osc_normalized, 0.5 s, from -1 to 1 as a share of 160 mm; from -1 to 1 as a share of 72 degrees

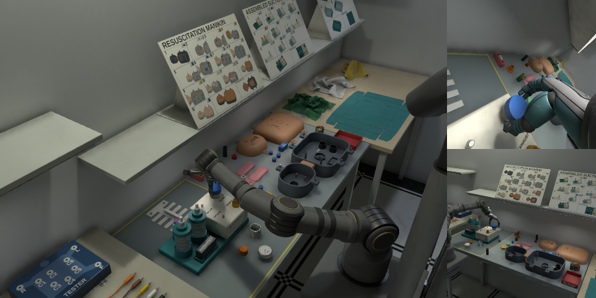R 610 5 123, 0 0 -100, 35 -94 0, 58, tips 12 4 104, 20 75 106, 6 75 106. Base. Camera -68 885 1018, 49 -68 -55, -81 -58 0

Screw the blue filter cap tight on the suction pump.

[-0.009, -0.003, -0.011, 0.005, 0.004, 0.755, -0.46, 0.000, 0.000, 0.000, 0.000, 0.000, 0.000, 0.000, 0.000, 0.000, 0.000, 0.000, 0.000]
